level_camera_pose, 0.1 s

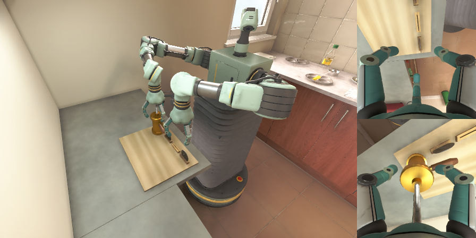R -107 542 730, 1 100 0, -41 0 -91, 88, tips 0 -52 147, 45 26 146, -45 27 146. L 20 499 530, 0 100 0, 58 0 81, 84, tips 0 50 146, 43 -25 146, -44 -24 146. Base. Camera 668, 1 61 79, 100 -2 0
R473636433501600500459500409088t500500500i500500500m500500500 L505625383500600500558500581084t500500500i500500500m500500500 B500500500

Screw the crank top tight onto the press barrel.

R473636433501600500459500409076t500508500i492496500m507495500
